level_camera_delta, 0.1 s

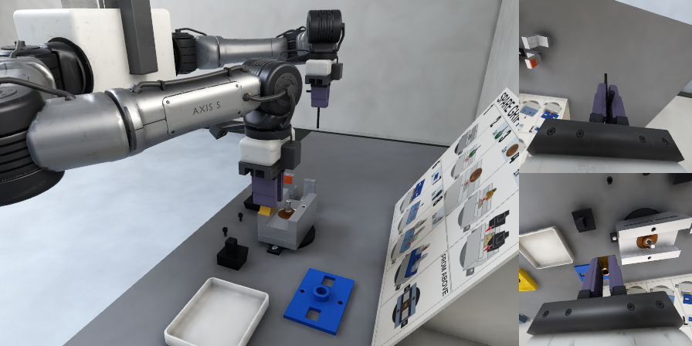R 10 268 524, -1 100 0, 44 1 90, 13. L 147 205 902, 0 100 0, 40 0 92, 5. Base. Camera 390, -1 40 92, 100 2 0

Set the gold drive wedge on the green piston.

R522497543500500500487 L501500500500500500495 B500500500
